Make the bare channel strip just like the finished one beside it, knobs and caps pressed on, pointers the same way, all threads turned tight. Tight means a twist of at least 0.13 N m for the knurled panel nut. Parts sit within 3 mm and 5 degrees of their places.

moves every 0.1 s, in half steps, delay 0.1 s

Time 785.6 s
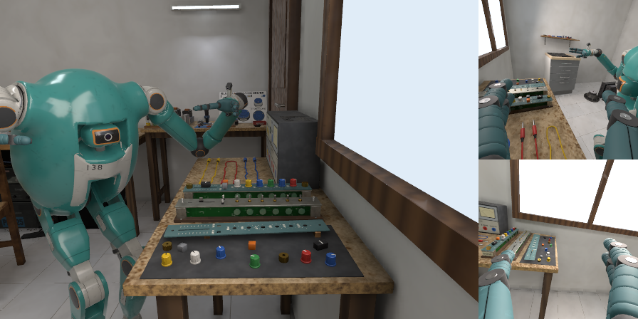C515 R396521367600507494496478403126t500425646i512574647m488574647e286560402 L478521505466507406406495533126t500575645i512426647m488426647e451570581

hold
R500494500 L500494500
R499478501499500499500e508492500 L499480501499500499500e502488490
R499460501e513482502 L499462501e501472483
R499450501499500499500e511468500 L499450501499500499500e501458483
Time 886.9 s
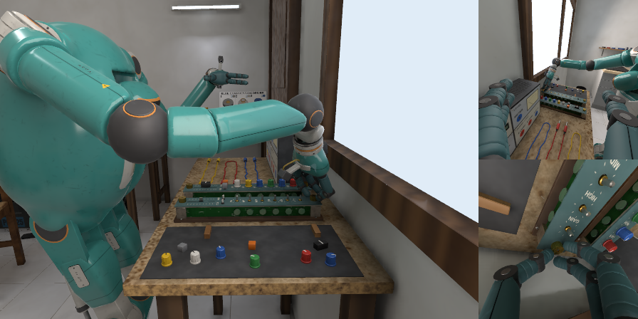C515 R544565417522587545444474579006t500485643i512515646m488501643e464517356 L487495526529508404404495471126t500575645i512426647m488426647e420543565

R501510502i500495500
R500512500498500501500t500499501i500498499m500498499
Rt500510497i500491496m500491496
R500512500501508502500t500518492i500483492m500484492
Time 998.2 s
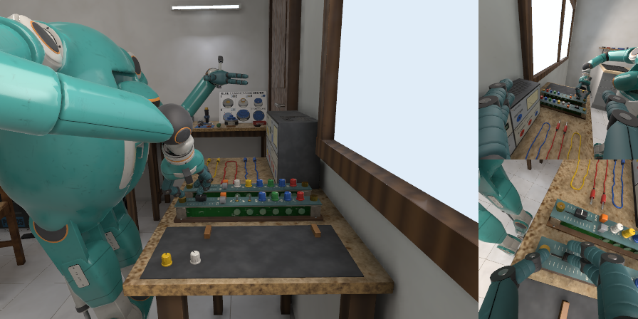C515 R468561415496575566591475534025t500478645i512521646m488520645e428496318 L486495526529507404404495471126t500575645i512426647m488426647e420543565

R499524498497500504500
Rm500501502
Rt500498501
R501524497m500500503
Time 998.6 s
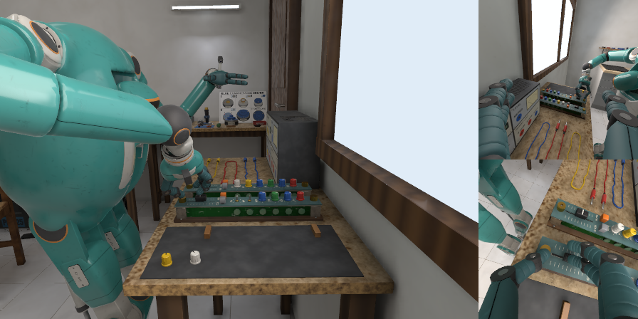C515 R468561415496575566591476534024t500479645i512521646m488521645e428496318 L486496526529508404404495471126t500575645i512426647m488426647e420543565

hold
hold
R498524476488502504500t500499501m500502502
R497522452477504503500t500508498i500494498m500496500
R497520422464506506500t500519492i500485495m500485496
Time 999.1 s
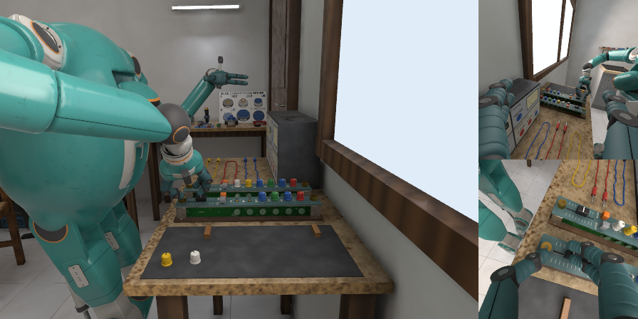C515 R467564410496580560591479535024t500480645i512520646m488522647e427494317 L487496526529508405404495471126t500575645i512426647m488426647e420543565

R498500412461506503500t500529485i500477491m500476491
R493492404455506501500t500494502i500503502m500501501
R492494402454508500500t500484507
R494496401454508500500t500483508
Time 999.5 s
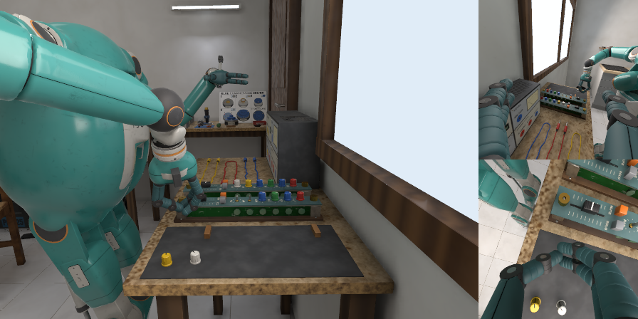C515 R466564389498595532593490535008t500488643i512513645m488513645e423483315 L486495526529507405404495471126t500575645i512426647m488426647e420543565

R493498404457508500500
R493504415462506500500
R494512430468506499500
R498522458479504500500i500501500e505500502
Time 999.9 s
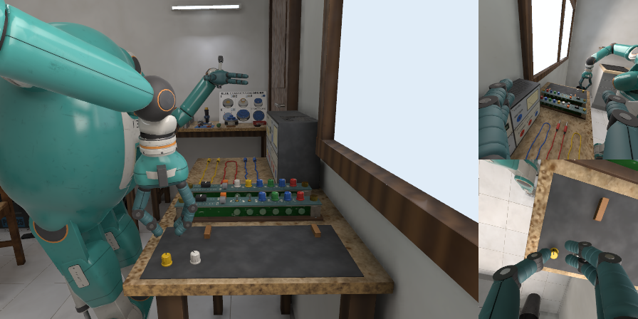C515 R465565369500600504595499531020t500481646i512518646m488518646e420478314 L487495526529507404404495471126t500575645i512426647m488426647e420543565

R498530480491502500500e508510502
R500522496497500499500
hold
hold
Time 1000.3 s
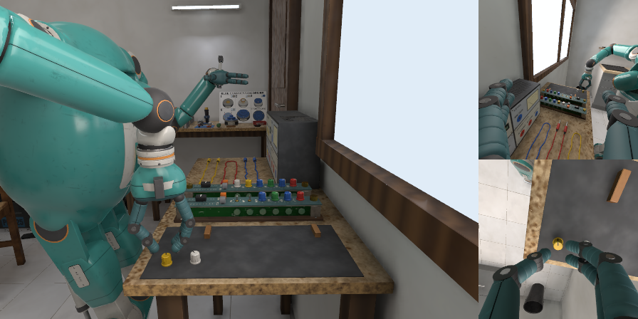C515 R465569367500600500595500531020t500481646i512518646m488518646e421479314 L487495526529507404404495471126t500575645i512426647m488426647e420543565

R500500500
R500502500
R496514502
R493526504
R495528503500502500500
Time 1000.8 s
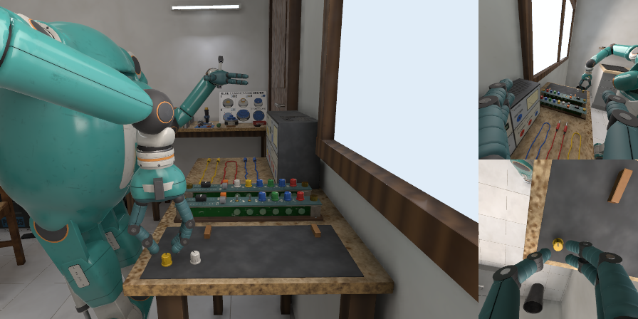C515 R465571367500600500595500531020t500481646i512518646m488518646e422481314 L487495526529507404404495471126t500575645i512426647m488426647e420543565

R498524501
hold
hold
hold
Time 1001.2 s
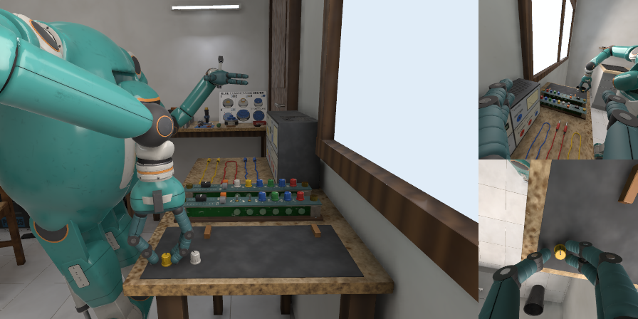C515 R464575367500600500595500530020t500481646i512518646m488518646e422483315 L487495526529508404404495471126t500575645i512426647m488426647e420543565

R498502501
R498504501
R500504500
hold
hold
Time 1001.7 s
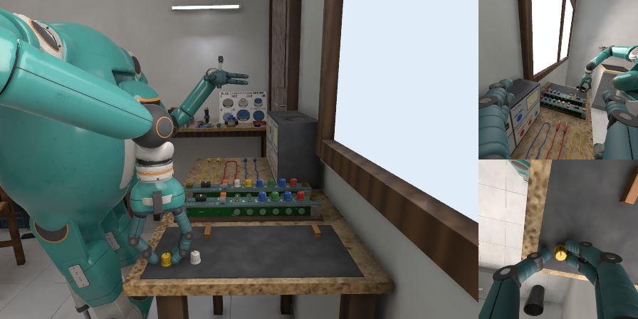C515 R464575367500600500595500530020t500481646i512518646m488518646e422483315 L487495526529508404404495471126t500575645i512426647m488426647e420543565

hold
Rt500505500i500495500m500496500
hold
Rt500505500i500495500m500496500
Rt500505500i500495500m500496500
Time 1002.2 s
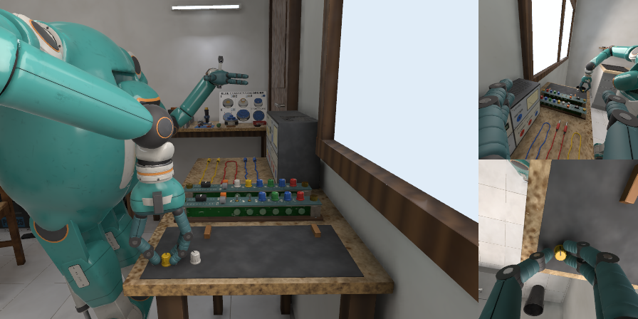C515 R464575367500600500595500530012t500485646i512514647m488515646e422483315 L487495526529508404404495471126t500575645i512426647m488426647e420543565

Rt500505500i500495500m500496500
Rt500501500i500495500m500495500
Rt500503498i500498499m500499499
Rt500507497i500496498m500497498
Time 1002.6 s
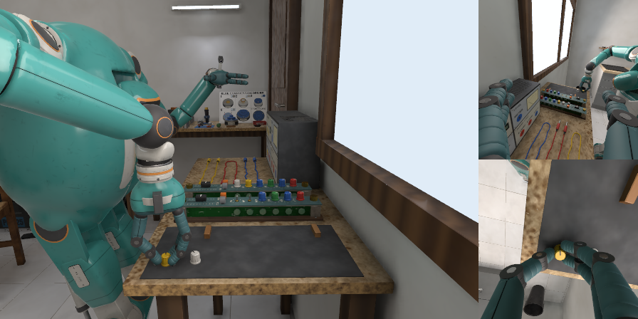C515 R464575367500600500595500530008t500486646i512511647m488512647e422483315 L487495526529508404404495471126t500575645i512426647m488426647e420543565

Rt500509496i500496497m500496498
Ri500495498
R500484500i500494498m500494498
R498456501
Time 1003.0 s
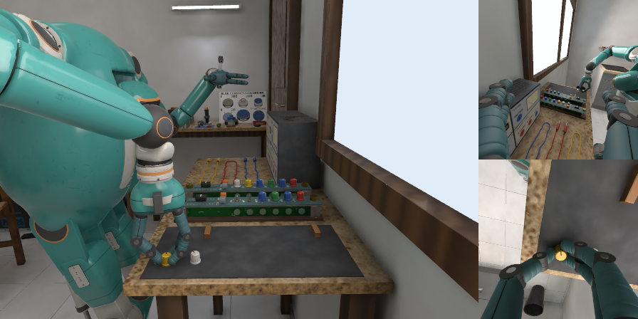C515 R464574367500600500595500530006t500488645i512512646m488513646e422483314 L487496526529508404404495471126t500575645i512426647m488426647e420543565

R503428505500504500500
R510408515500514500500
R529422537501538502500
R551460566501568502500
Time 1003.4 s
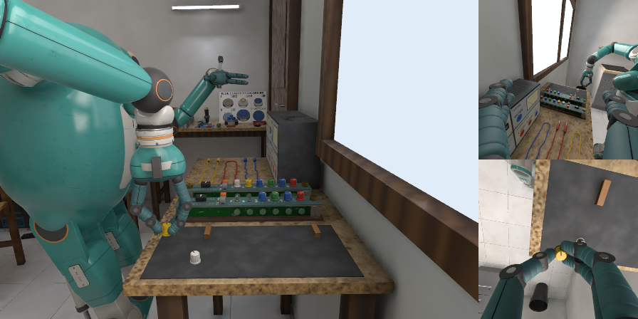C515 R467557371500600500599500516006t500488645i512511647m488513646e423476315 L486495526529507404404495471126t500575645i512426647m488426647e420543565

R568490584503588501500
R574500590502594499500
R572500591500594500500e604558562
R569500590500596500500e597548570
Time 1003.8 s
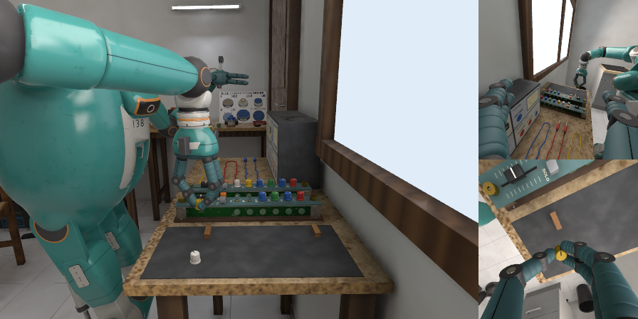C515 R482556390499600500587501451006t500488645i512511647m488513646e445491325 L487496526529508404404495471126t500575645i512426647m488426647e420543565

R569500590502596499500e588542575
R571502589502596499500
R568502584499592498500
R561502579499584498500
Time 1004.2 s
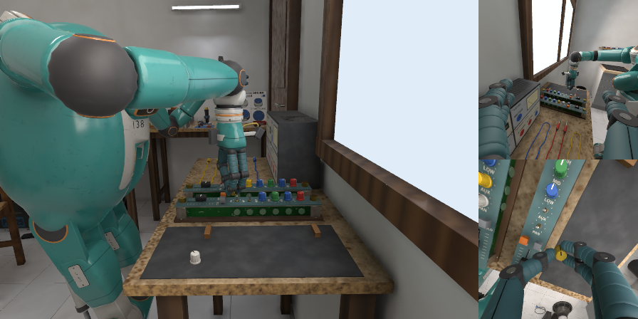C515 R496556407499600500542500409006t500488645i512511647m488513646e459498338 L487496526529508405404495471126t500575645i512426647m488426647e420543565

R546512559502564499500
R527526533502536499500
R511526512501516497500
R502514504
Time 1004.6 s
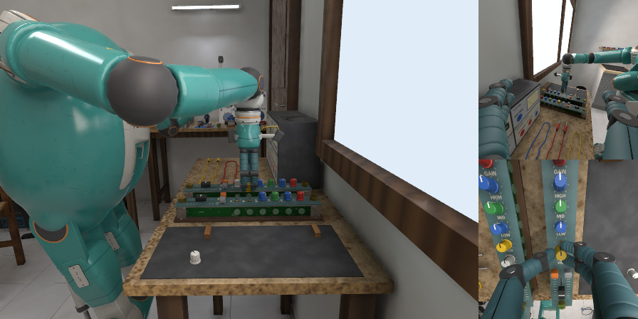C515 R504560418500600500503500400006t500488645i512511647m488513646e468503352 L487496526529508405404495471126t500575645i512426647m488426647e420543565

hold
hold
hold
R503502496498500501500t500511495i500490496m500490496
R503502494496502502500t500518491i500485493m500485493
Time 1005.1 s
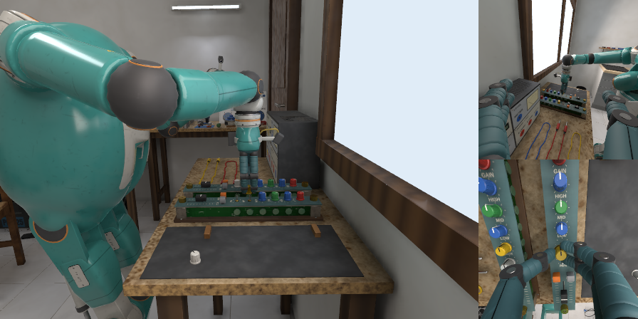C515 R504560418500600500503500400006t500488645i512511647m488513646e468503352 L487495526529508404404495471126t500575645i512426647m488426647e420543565

R503504496t500519490i500484492m500484493
R502506499i500485493
R500510500t500518491
R500512500
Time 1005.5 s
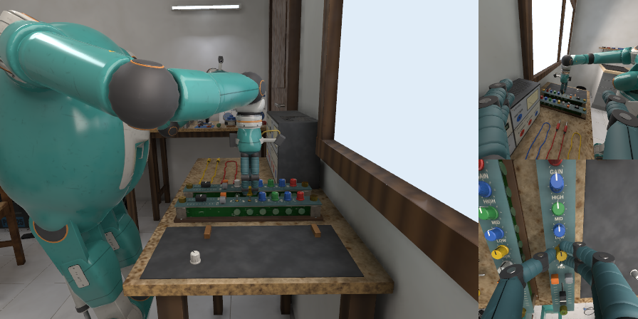C515 R504561417499600498502498400004t500490644i512510646m488512646e468504353 L487496526529508404404495471126t500575645i512426647m488426647e420543565

R500512500
R500508500
R500504500
R500502500
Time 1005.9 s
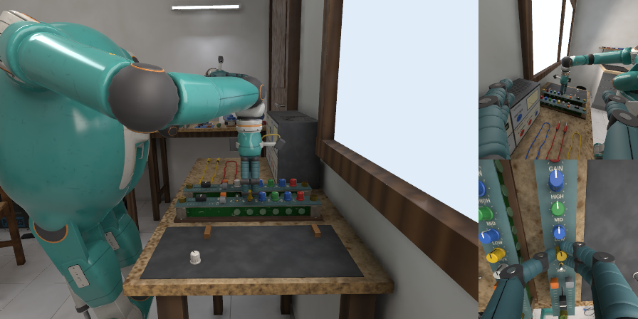C515 R504564417499600498502498400004t500490644i512510646m488512646e468505353 L487496526529508404404495471126t500575645i512426647m488426647e420543565

hold
hold
R500500500500512500500
R502500499500520500500
R502500499500516500500
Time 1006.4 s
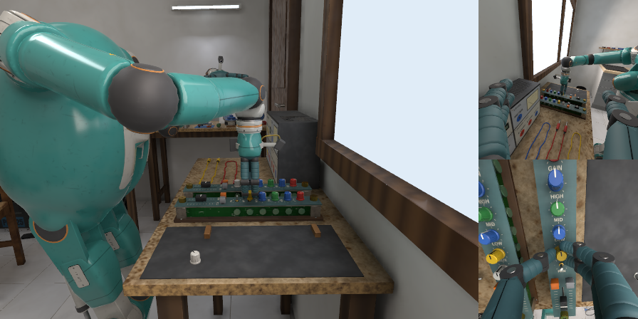C515 R505564417499600498497498400004t500490644i512510646m488512646e468505353 L487496526529508404404495471126t500575645i512426647m488426647e420543565

hold
hold
R500502500
R500504500
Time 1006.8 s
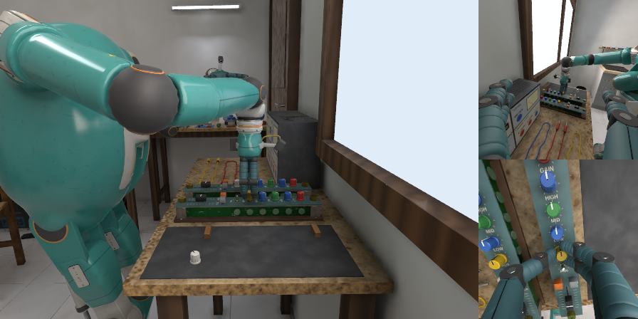C515 R505564417499600498492498400004t500490644i512510646m488512646e468505353 L487495526529508404404495471126t500575645i512426647m488426647e420543565

R500508500
R500512500t500517492m500483492
R500516500
R500522500
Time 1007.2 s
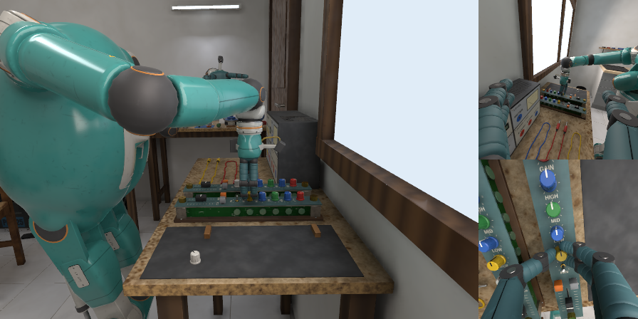C515 R505565417500600498492498400004t500490644i512510645m488512646e468506353 L486495526529507404404495471126t500575645i512426647m488426647e420543565

R500522500
R499522498t500519490m500485494
R499520498
hold
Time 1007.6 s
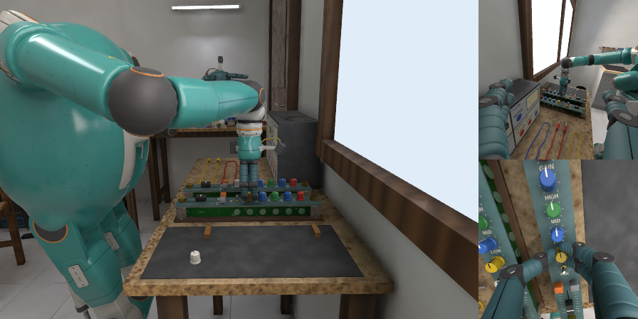C515 R505566417500600498492498400003t500490644i512509645m488512645e468506353 L486496526529508404404495471126t500575645i512426647m488426647e420543565

R499512498
R499504498
R499498498
R499492498
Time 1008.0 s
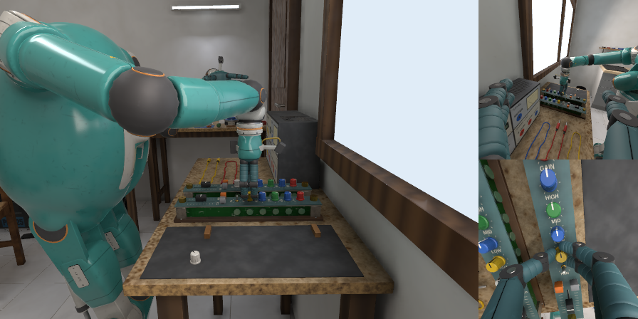C515 R505565417499600498492498400003t500490644i512509645m488512645e468506353 L487496526529508405404495471126t500575645i512426647m488426647e420543565

hold
hold
Rt500513494i500491496m500488496
Rt500512495m500489496
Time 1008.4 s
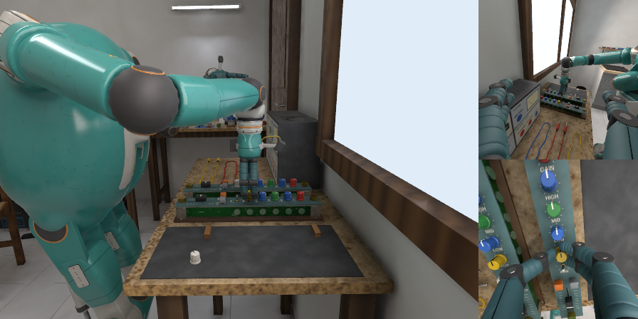C515 R505564417499600498492498400003t500490644i512509645m488512646e468505353 L487495526529507405404495471126t500575645i512426647m488426647e420543565

Rt500514493i500490495m500487495
Rt500516493i500489495m500486495
Rt500517492
R500506500i500488495
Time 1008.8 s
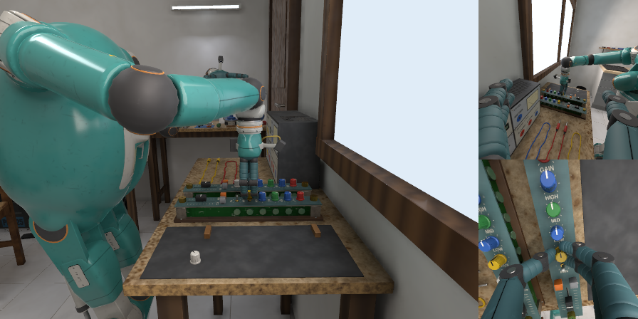C515 R505564417499600498492498400004t500490644i512509645m488512646e468505353 L487495526529508404404495471126t500575645i512426647m488426647e420543565

R500512500
R499520498t500516492m500486494
R499524498t500517491i500487494m500485494
R499526498t500520489i500486493m500483493
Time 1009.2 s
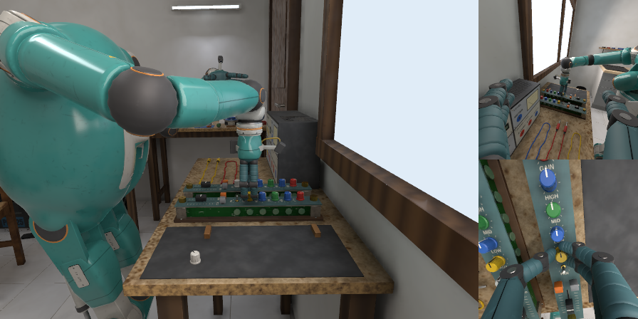C515 R505565417500600498492498400003t500490644i512508645m488512645e467506353 L486495526529507404404495471126t500575645i512426647m488426647e420543565

R499528498t500522488i500485493m500482493
Rt500523487i500484493m500481492
R499524498
R499514498
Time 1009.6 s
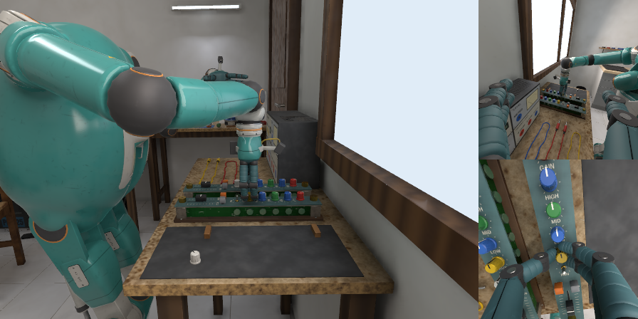C515 R505566418500600498492498400002t500491644i512508645m488511645e468506353 L486496526529508404404495471126t500575645i512426647m488426647e420543565

R499502498
R499496498
R499490498
R499490498
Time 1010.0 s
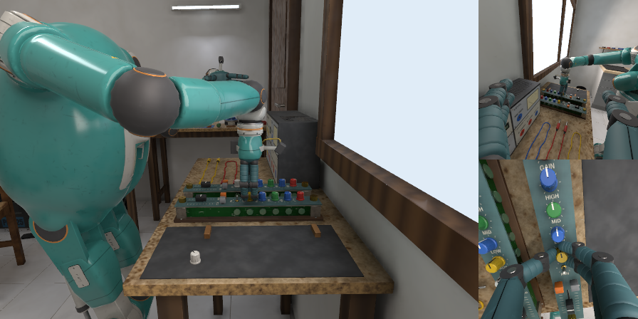C515 R505565418499600498492498400002t500491644i512508646m488511646e468506353 L487496526529508405404495471126t500575645i512426647m488426647e420543565

hold
hold
hold
Rt500517492i500487494m500486494
Rt500506497i500496498m500495498
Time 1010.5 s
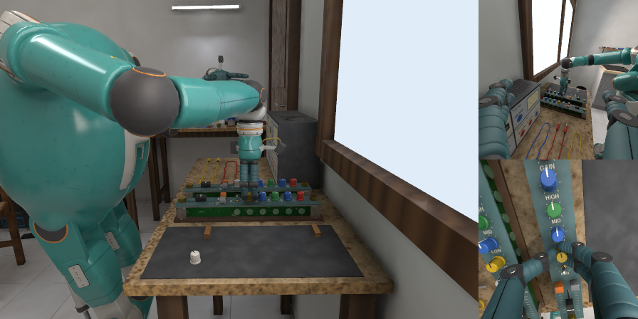C515 R505565418499600498492498400002t500491644i512508646m488511646e468506353 L487495526529507405404495471126t500575645i512426647m488426647e420543565

Rt500499500i500501500m500501500
Rt500498500i500502500m500502500
Rt500498500i500503500m500503500
Rt500498499i500504499m500504499
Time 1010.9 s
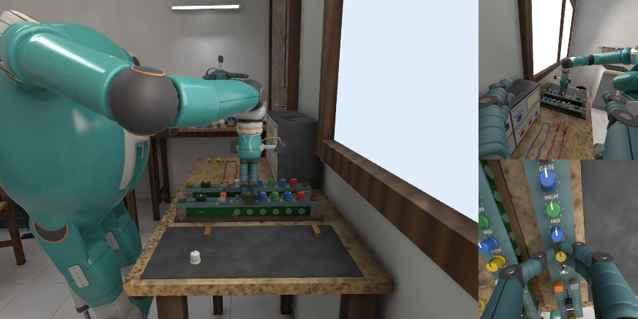C515 R505565417499600498492498400008t500487645i512510646m488514647e468505353 L487495526529507404404495471126t500575645i512426647m488426647e420543565

Rt500495500i500508500m500505500
R500500500t500494500i500509500m500503500
Rt500496501i500506501
Ri500502500
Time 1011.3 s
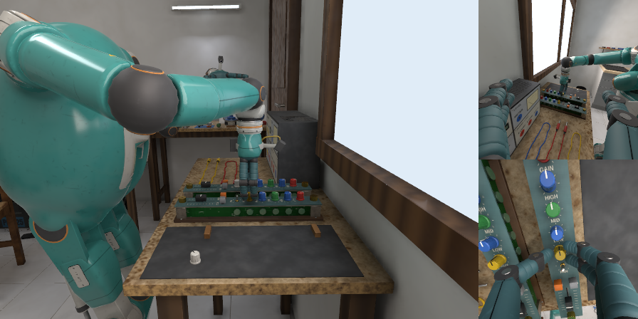C515 R505564417499600498492498400019t500482645i512518646m488518646e468505353 L487495526529508404404495471126t500575645i512426647m488426647e420543565

hold
Ri500499500
R499496498500498500500
R496478493500490500500
R491462484500476500500
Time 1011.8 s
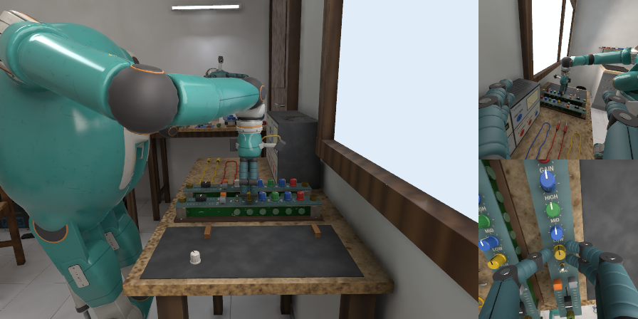C515 R504562417499600498495498400020t500481645i512518646m488518646e468504352 L487496526529508404404495471126t500575645i512426647m488426647e420543565

R480470463501448502500
R470486444501420502500
R464498433501408502500
R463500431500404500500
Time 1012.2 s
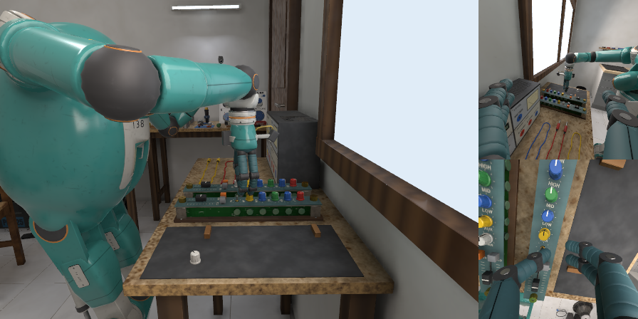C515 R499558406500600499546499411020t500481645i512518646m488518646e461498341 L487495526529508404404495471126t500575645i512426647m488426647e420543565

R463500431500404500500
R464500433498404501500
R464500433499404503500
R465500430499402503500
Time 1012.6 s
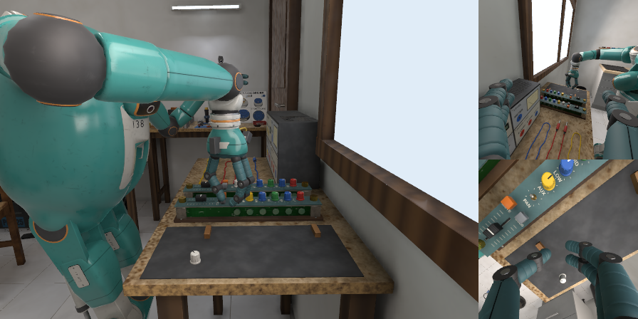C515 R491558391500600499593500463020t500481645i512518646m488518646e450492329 L487496526529507404404495471126t500575645i512426647m488426647e420543565

R465500430500402500500
R464500433500404500500
R464500433498404501500
R468504436498408501500
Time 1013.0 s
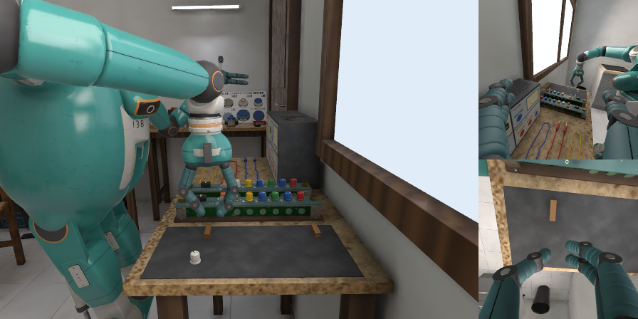C515 R483558376500600500594500534020t500481645i512518646m488518646e436484320 L487495526529507404404495471126t500575645i512426647m488426647e420543565

R474526448498426501500
R481546465499448503500
R490550481501472502500
R498542492
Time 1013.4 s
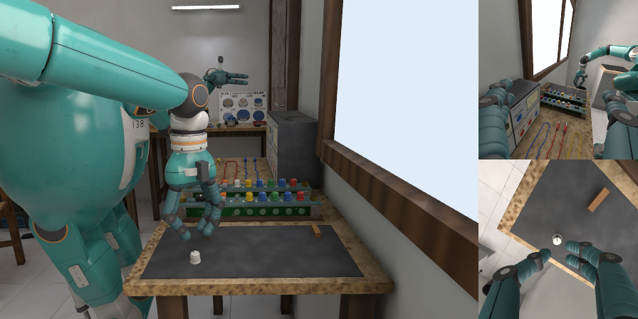C515 R478566368499600500573500569020t500481645i512518646m488518646e429483317 L487496526529508404404495471126t500575645i512426647m488426647e420543565

R500524500
hold
R501500502
hold
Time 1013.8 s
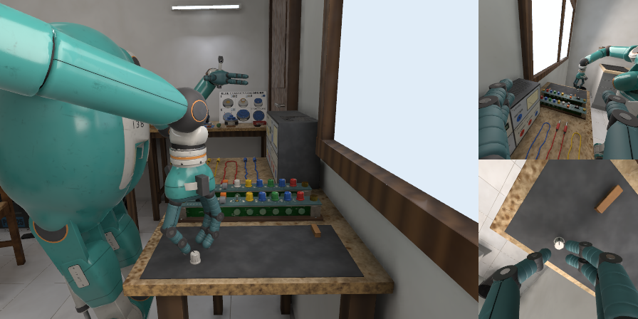C515 R478569368500600500572500569020t500481645i512518646m488518646e430485317 L487495526529508404404495471126t500575645i512426647m488426647e420543565

R500502500
R496514502499498498500
R492524507
R494526506498498501500
R498522501
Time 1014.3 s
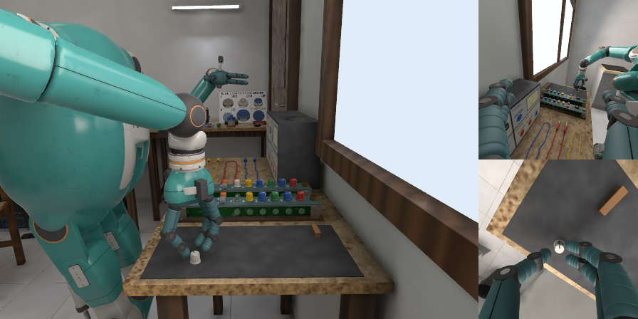C515 R478572369500600500572500570020t500481645i512518646m488518646e430487317 L487496526529508404404495471126t500575645i512426647m488426647e420543565

R499514498500500500500
hold
hold
hold
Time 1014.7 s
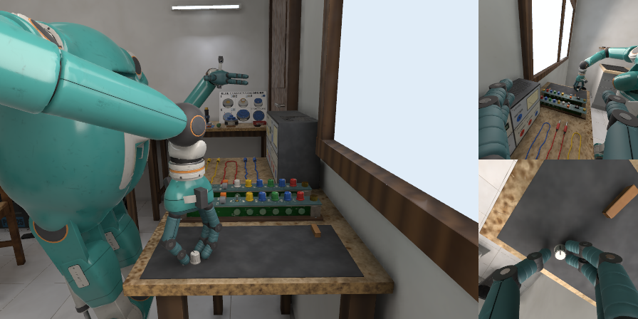C515 R477575369500600500572500570020t500481645i512518646m488518646e430488317 L487495526529508404404495471126t500575645i512426647m488426647e420543565

Rt500504500i500497500m500496500
Rt500505500i500496500
Ri500496500m500495500
Rt500505500i500496500m500495500
Rt500505500i500496500m500495500
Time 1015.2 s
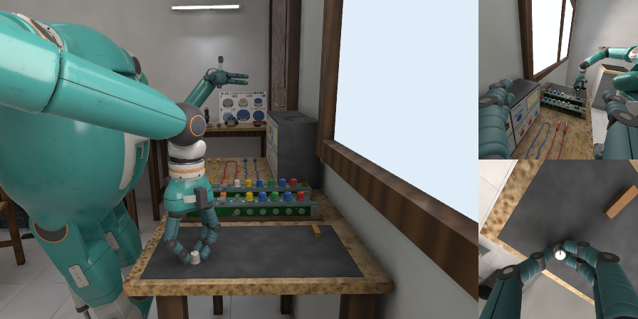C515 R477575369500600500572500570012t500485645i512515646m488514647e430488317 L487495526529508404404495471126t500575645i512426647m488426647e420543565

Rt500499500i500496500m500499500
Rt500499500i500498500
Rt500504498m500497498
Rt500509497i500497499m500494498
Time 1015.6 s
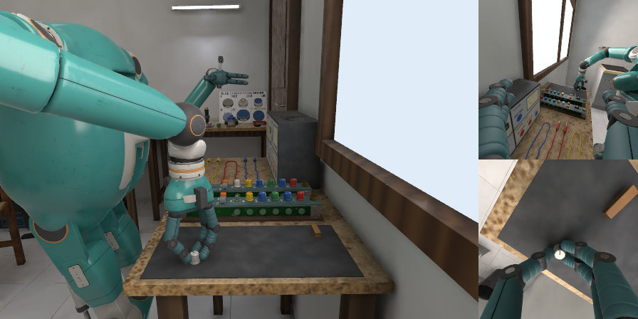C515 R477575369500600500572500570010t500485646i512512647m488513647e430488317 L487496526529508404404495471126t500575645i512426647m488426647e420543565

Rt500507498i500499499m500497499
R500496500i500498499m500496499
R501472502i500496498
R502444504500502500500
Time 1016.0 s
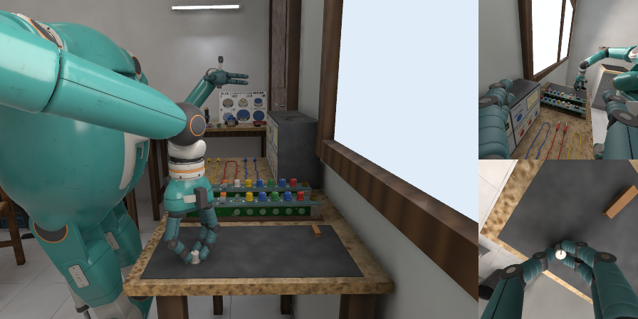C515 R477574369500600500572500570007t500488645i512513647m488512647e430487317 L487496526529508404404495471126t500575645i512426647m488426647e420543565

R503418510500512500500
R507410521500528500500
R517438543502558499500t500505498
R524476562503584501500t500506497m500495498
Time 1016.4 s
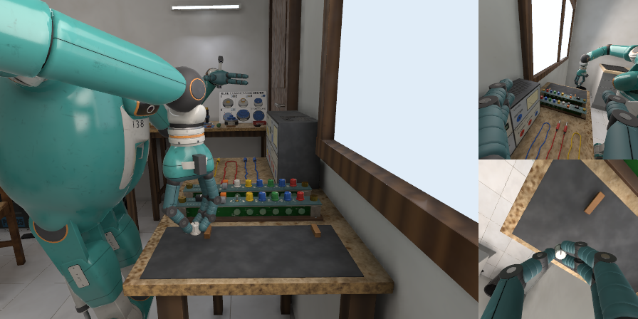C515 R478559371500600499578500562007t500488645i512512646m488512647e430481317 L487495526529507404404495471126t500575645i512426647m488426647e420543565

R529498571503596501500t500507497i500495498m500494498e565536531
R530500572500598500500
R528500573500598500500
R527502572502600499500
